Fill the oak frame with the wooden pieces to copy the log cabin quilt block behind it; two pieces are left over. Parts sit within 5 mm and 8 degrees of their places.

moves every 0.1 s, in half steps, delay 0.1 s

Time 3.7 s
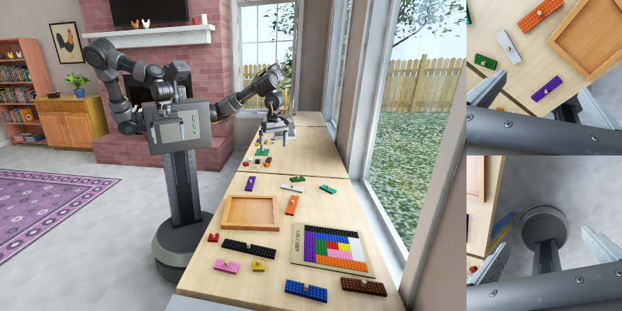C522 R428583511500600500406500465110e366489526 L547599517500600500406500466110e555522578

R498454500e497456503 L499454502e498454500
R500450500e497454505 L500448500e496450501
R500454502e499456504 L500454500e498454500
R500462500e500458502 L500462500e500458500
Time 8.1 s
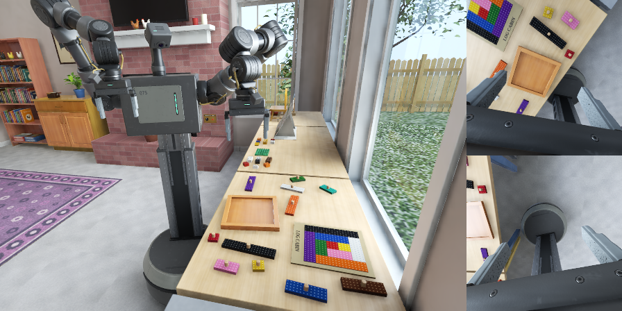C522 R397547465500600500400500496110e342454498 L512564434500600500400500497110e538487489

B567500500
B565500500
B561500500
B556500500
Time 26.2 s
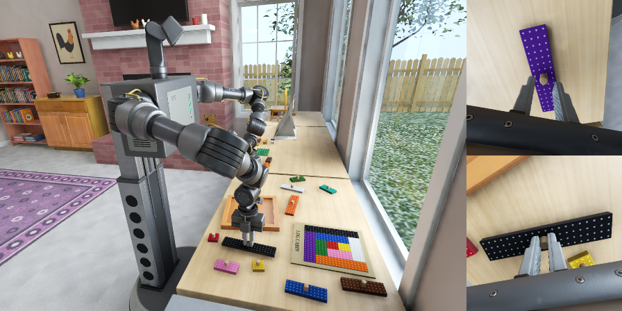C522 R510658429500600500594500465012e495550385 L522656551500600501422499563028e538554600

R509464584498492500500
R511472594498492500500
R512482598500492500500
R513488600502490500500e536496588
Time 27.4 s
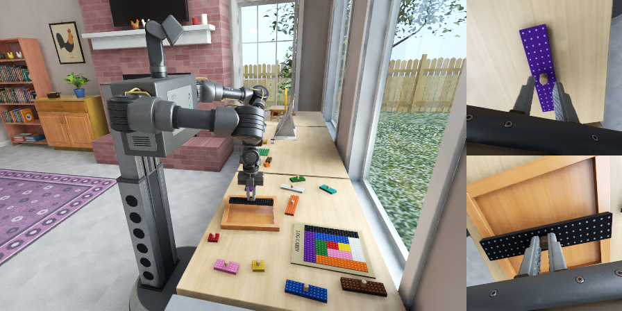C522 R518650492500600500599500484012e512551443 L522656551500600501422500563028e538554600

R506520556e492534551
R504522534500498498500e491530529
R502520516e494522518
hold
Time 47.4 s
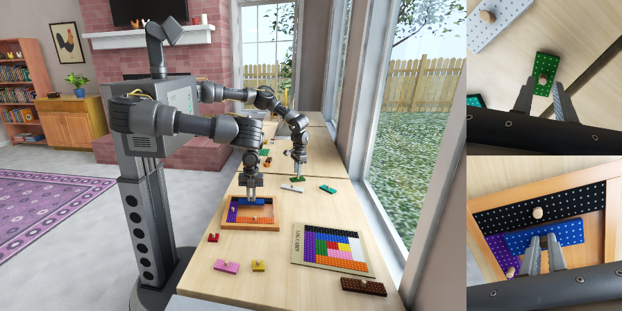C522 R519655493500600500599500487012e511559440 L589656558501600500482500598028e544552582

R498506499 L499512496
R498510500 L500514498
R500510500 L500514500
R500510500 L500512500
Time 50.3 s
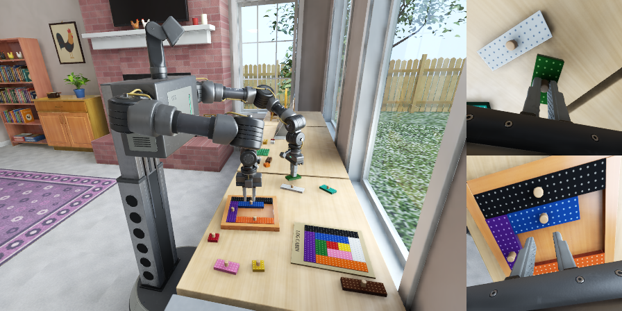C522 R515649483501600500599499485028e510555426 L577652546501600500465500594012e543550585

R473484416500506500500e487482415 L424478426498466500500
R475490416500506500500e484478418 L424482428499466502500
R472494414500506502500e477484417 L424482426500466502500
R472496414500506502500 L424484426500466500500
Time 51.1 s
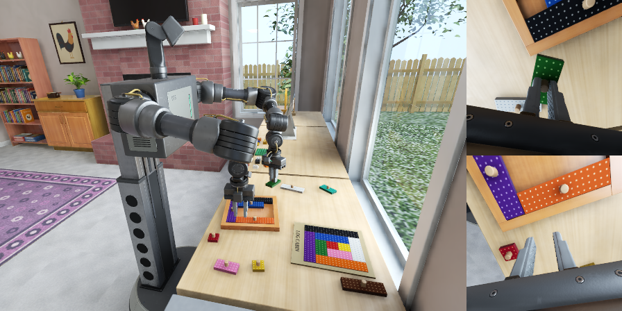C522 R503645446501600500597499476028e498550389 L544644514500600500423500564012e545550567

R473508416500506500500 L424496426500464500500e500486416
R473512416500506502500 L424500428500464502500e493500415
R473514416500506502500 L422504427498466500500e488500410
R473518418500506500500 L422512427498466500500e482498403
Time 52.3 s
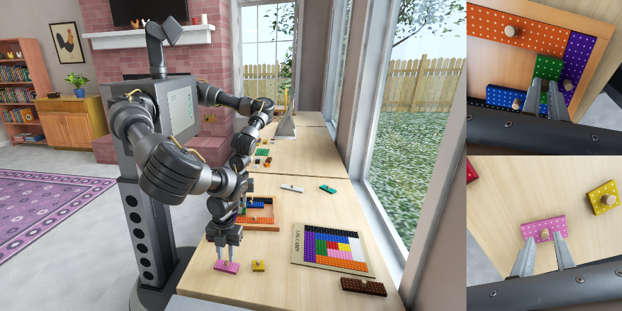C522 R490656406500600500594500467028e468554360 L506655479500600500401500512012e535560525

hold
hold
L500502500
R500508502 L500504500
R500512502 L500506502
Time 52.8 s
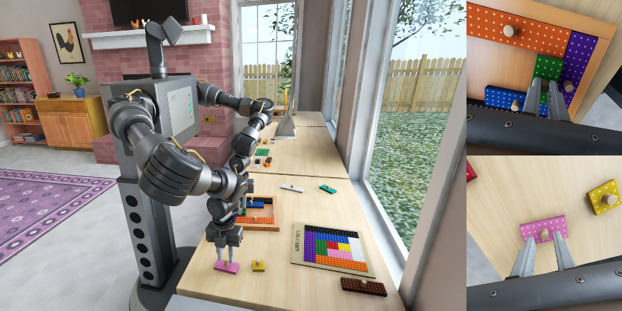C522 R490657406500600500594500467028e468554360 L506655479500600500401500512012e535560525

R500514502 L500508502
R500512502 L500510500
R500512500 L500510500
R500514500 L498510500
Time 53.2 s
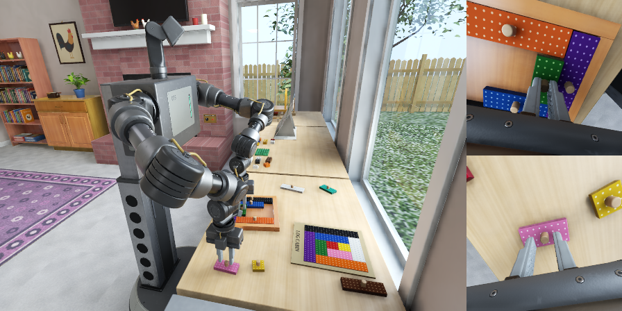C522 R490659407500600500594500467028e468556361 L506657480500600500401500513012e535561526

R500514500 L498512500
R500512500 L498512500
R500512500 L498512500
hold
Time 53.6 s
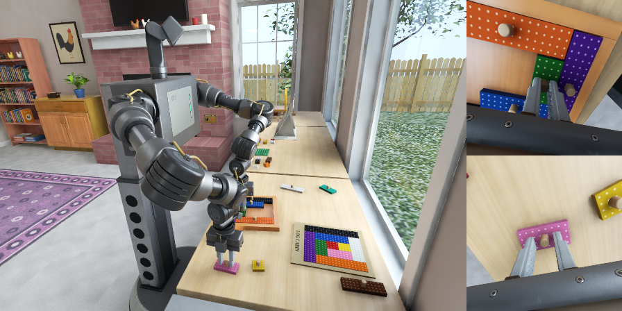C522 R490662406500600500594500467028e468558361 L506659480500600500401500512012e534563526

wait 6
L500502500
R500502500500500500472 L500502500500500500516
hold
hold
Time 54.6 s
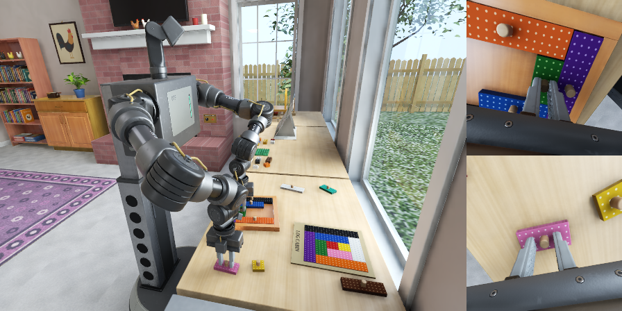C522 R490662406500600500594500467022e468558361 L506659480500600500401500512022e534563526

hold
hold
hold
R501494504 L502492501500498500500
R505480511 L508468506500496500500
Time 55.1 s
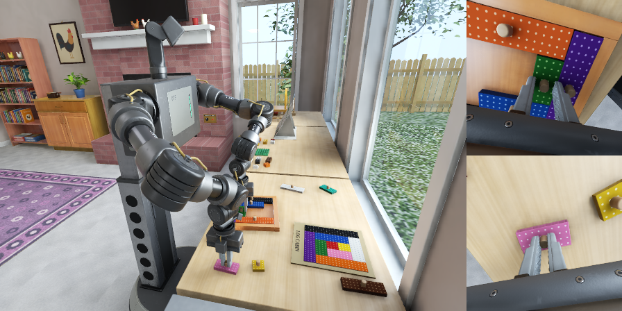C522 R490662406500600500594500467012e468557361 L506659480500600500401500512028e535562526

R513468528500498500500 L523450517500490500500
R520460549500494500500 L546444536500478500500e530444544
R529460565500494500500 L565452552500468500500e533434560
R535466574500494500500 L575466560500464500500e530448571
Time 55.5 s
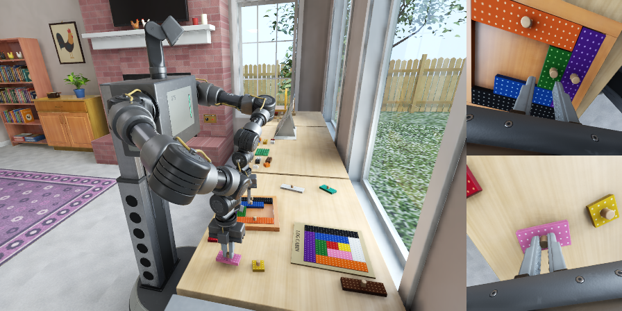C522 R493654414500600500595500469012e477554366 L513648485501600500400501500028e540551534

R536472580500492500500 L580480563500462500500e527464582
R536476580500492500500 L577490561500462500500
R537480581500492500500 L580496563500462500500
R537484581500492500500 L579502561500464500500
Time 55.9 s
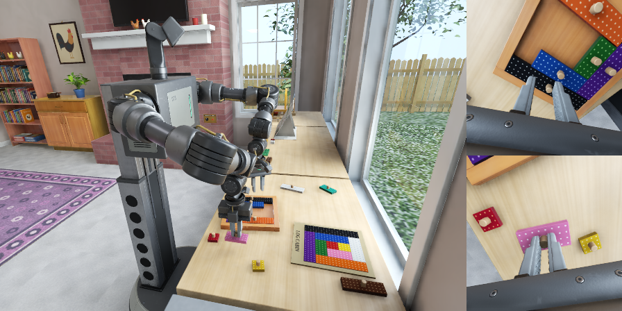C522 R502648431500600500597500474012e491551380 L531643498501600500404501472028e545546552

R537488581500492500500e555488579 L581506562500462500500
R537492583500492500500 L580510563500462500500
R537496581500494500500 L579514561500462500500
R535500582500494500500 L579518561500462500500
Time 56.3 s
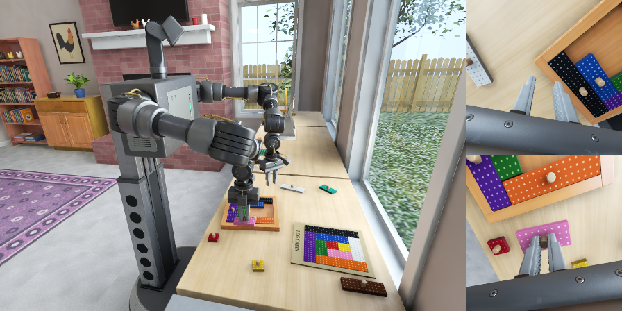C522 R510645449500600500598500480012e502550398 L548645512500600500416500446028e546547566

R537506581500492500500 L579520561500462500500
R534518578502492500500 L577524561500464500500
R530526569501494498500 L574528558500466500500
R523534550500496498500 L564530550500468498500
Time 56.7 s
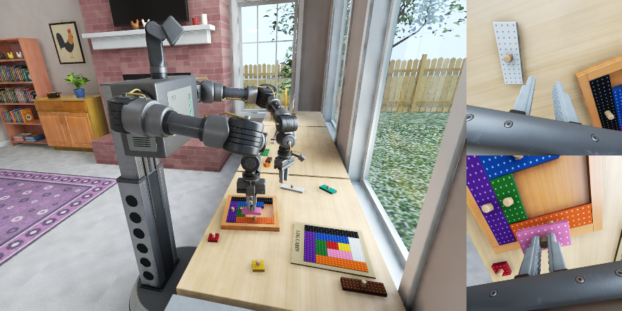C522 R518647467500600500599500485012e508554414 L566649525500600500435499424028e545551574

R514536532500496500500e506520542 L551530539501474498500
R508532516e501516522 L533530523502484500500
R503524505e500510508 L517524510
R500512500 L505512505500498498500
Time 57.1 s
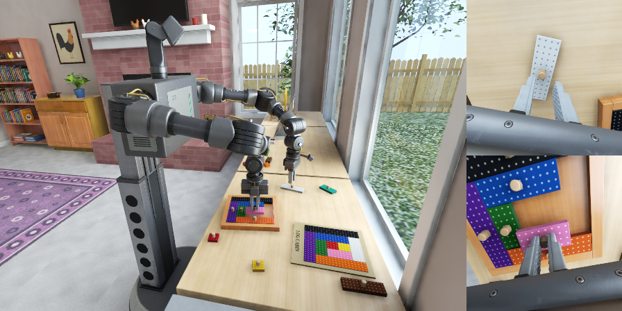C522 R521654473500600500599500488012e509558421 L576655532500600500448500414028e544555574

hold
hold
L500502498
L500504498
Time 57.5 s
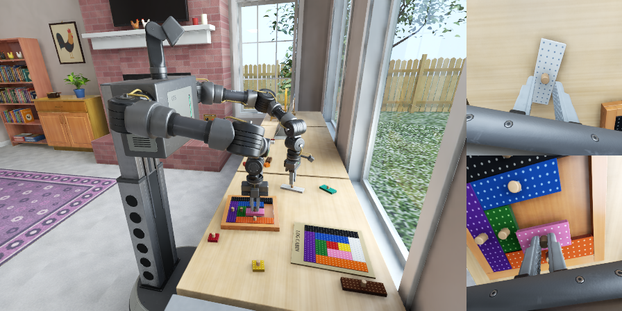C522 R521655473500600500599500488012e509558421 L576656533500600500449500414028e544555574

R500504498 L500508498
R500506498 L498512500
R498508500 L498514500
R498510500 L500514500
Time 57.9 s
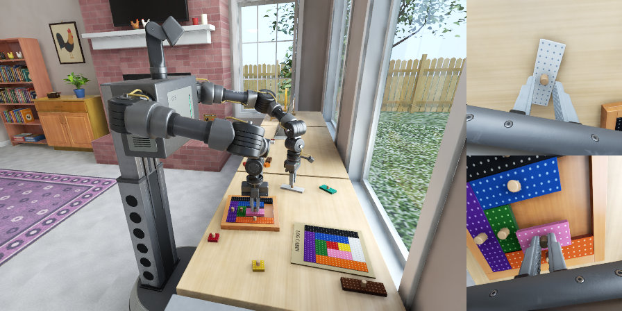C522 R521655473500600500599500488012e509558421 L576658532500600500449500414028e544557574

R500512500 L500512500
R500512498 L500512500
R498510499 L500514500
R498510499 L500514500
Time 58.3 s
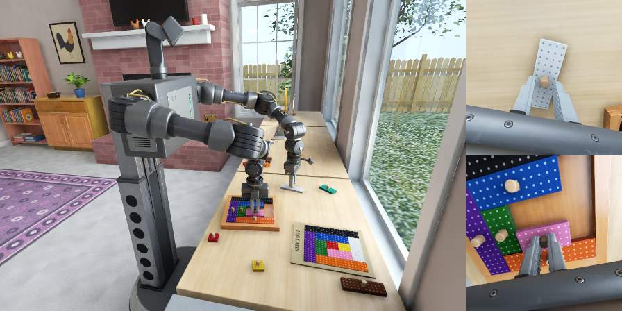C522 R521657473500600500599500487012e508560421 L576660532500600500449500414028e544558573

R498512499 L500512500
L500508500
hold
hold
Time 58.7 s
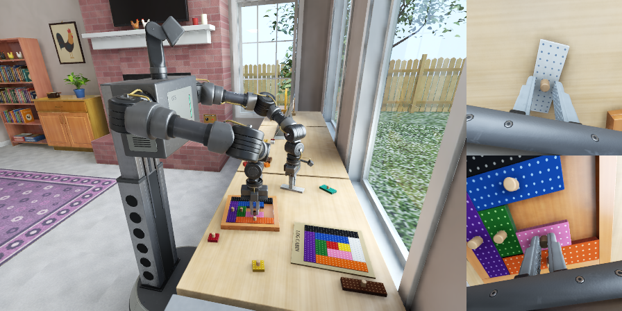C522 R520659472500600500599500488012e508561421 L576662533500600500449500414028e544559573

R500502500500500500516 L500502500500500500472
hold
hold
hold
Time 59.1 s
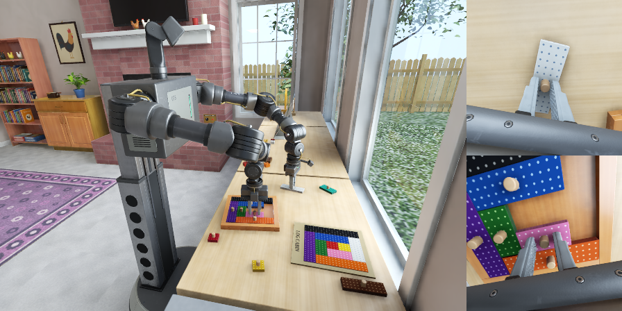C522 R520659472500600500599500488028e508561421 L576662533500600500449500414012e544559573

L498500499
R499490494 L494488491500504500500
R499476486 L487472483500512500500
R498470466500498500500 L475466467500522500500
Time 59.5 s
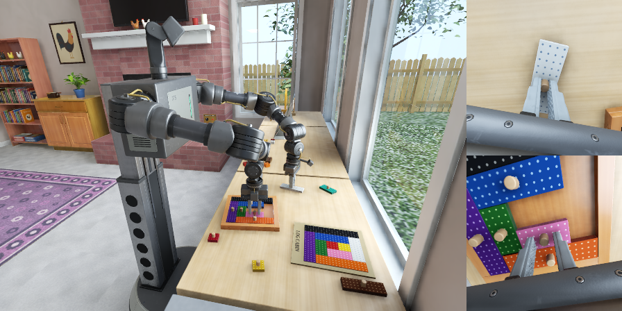C522 R520656471500600500599500488028e508559419 L575659531500600500445500416012e544557573

R497472447 L463472451500530500500
R497474431500498500500 L459478444502534500500
R495478423500498500500 L459484442500536502500e506480459
R496484419500498500500 L459488442500536502500
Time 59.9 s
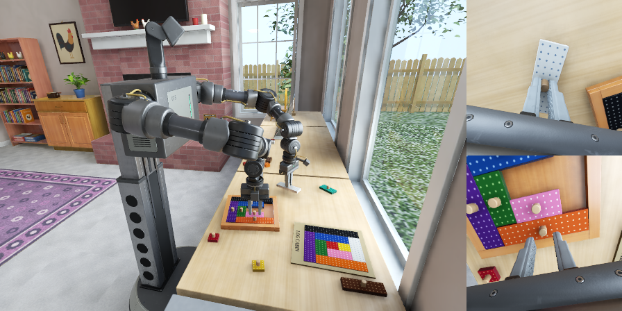C522 R519650457500600500599500489028e505553405 L566654520500600500426500433012e545553567

R496490417500498500500e471476427 L457492443500536500500
R496494417500496500500e471476433 L455496443500536500500
R496494419 L457496443500536500500
R496498417 L459498442500536500500
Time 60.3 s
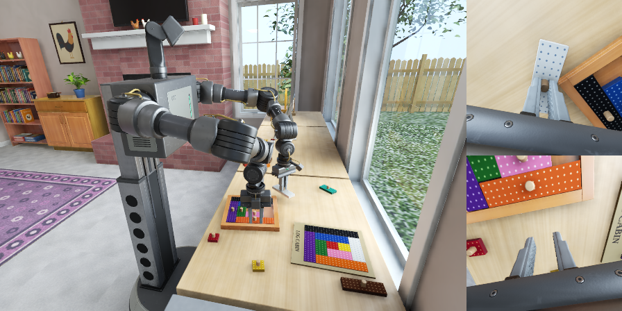C522 R518648439501600500600499491028e498549390 L556652507500600500410500455012e545552558

R496502419500498500500 L459498444500536500500
R496506419500496500500 L459500444500536500500
R496508417 L457502445500536500500
R495514421500498500500 L457506445500536500500e489494441
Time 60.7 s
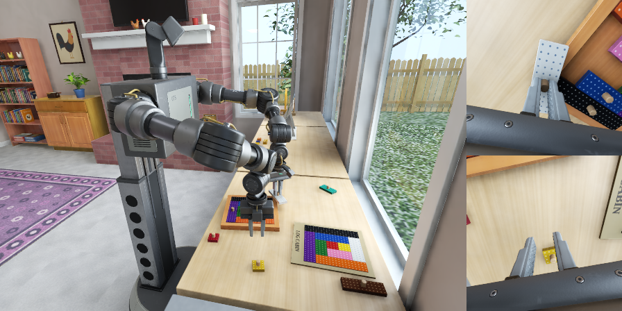C522 R517648421500600500600500493028e489548377 L547652495501600500402501482012e544551547

R497518429 L459508444498536500500
R497524439498498500500 L462508448498532500500
R497528453 L467510459500526500500
R500526473 L478512470500520500500
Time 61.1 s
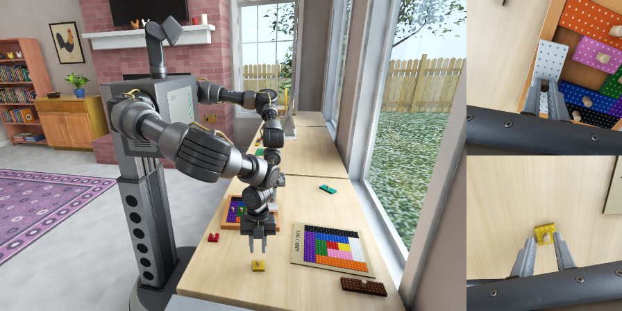C522 R517653407500600500600500495028e482550370 L539653484500600500400500506012e541552535

R499522488 L484516479500514500500
R499516496 L491512488500508500500
Re502496501
hold
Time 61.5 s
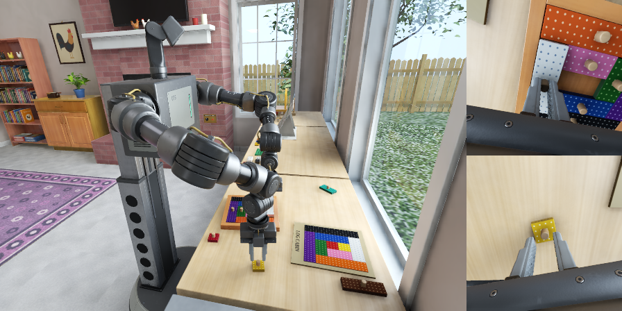C522 R517656405500600500600500494028e482551370 L537655481500600500401500513012e539553532

R500500502
hold
hold
R500504500
R502508501 L500504500
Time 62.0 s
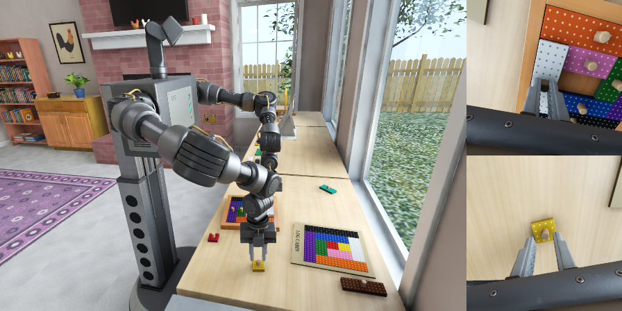C522 R517656405500600500600500494028e482551370 L537655481500600500401500513012e539553532

R503512503 L500506500
R500512502 L498510500
R500512500 L498510500
R500514498 L500510500
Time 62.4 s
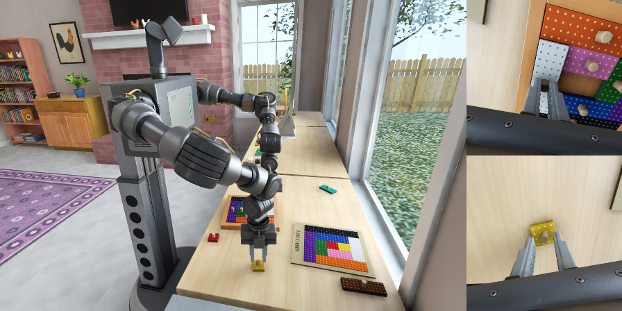C522 R517658406500600500600500495028e483552371 L537656481500600500401500513012e539554532

R500514500 L500510500
R498514500 L500512500
R500512500 L500512500
R500512500 L500510500
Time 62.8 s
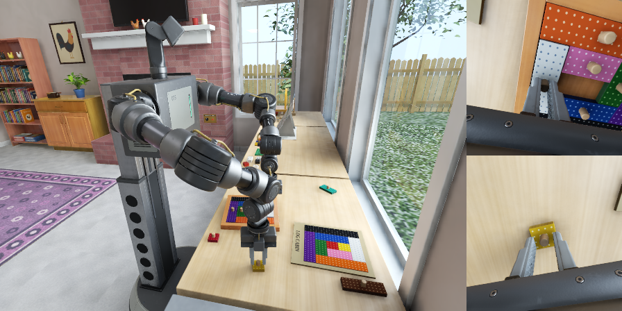C522 R517661406500600500600500495028e483554372 L537659481500600500401500513012e538556531

hold
hold
R500502500500498500472 L499504502500500500516
hold
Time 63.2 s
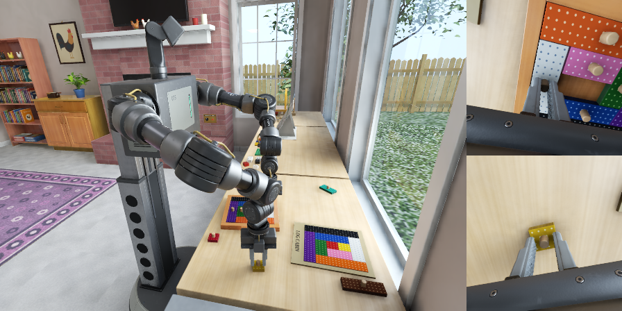C522 R517662406500600500600500495028e483555372 L537659481500600500401501513012e538556531

hold
L500502500
hold
hold
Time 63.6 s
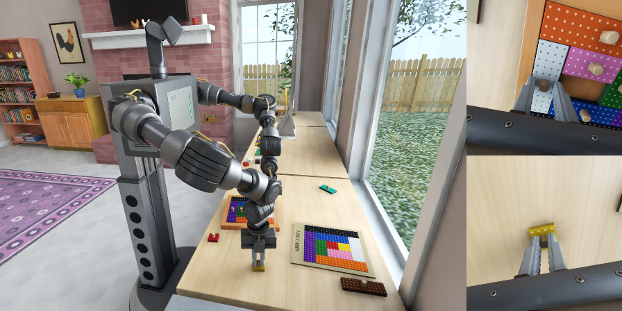C522 R517662406500600500600500495012e483555372 L537659481500600500401500513028e538556531

hold
R500490508 L500492502
R503470522500502500500 L500478506
R507458544 L497464519
R507454570500502500500 L493454537e518458539
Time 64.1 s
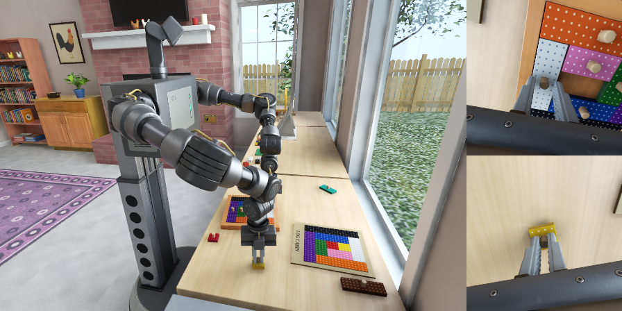C522 R518657409501600500600499494012e485552373 L536656482500600500401500513028e540553534

R510456590 L489456556e521456550
R513462600500502500500 L488464569
R511470600500504502500e551486565 L486474576
R513474600e551484574 L486478576
